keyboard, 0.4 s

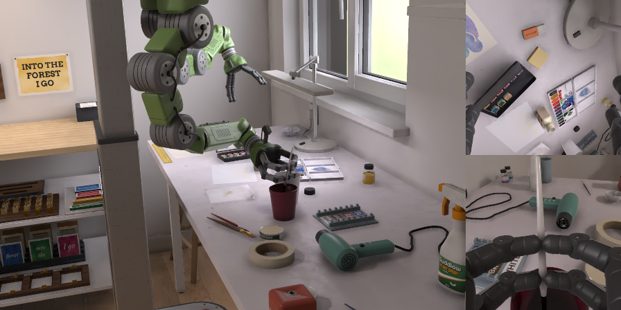R 130 514 1586, 51 29 -81, -84 0 -54, 0, tips 19 -9 130, 18 7 130, -18 8 131, -18 -10 130. L 37 413 2394, 40 87 -31, 84 -47 -25, 126, tips 18 74 147, 18 -74 147, -18 -74 147, -18 74 147. Base. Camera 649, -1 27 96, 100 5 0

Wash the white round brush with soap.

R> d11 s23 L> a1 r1 s1
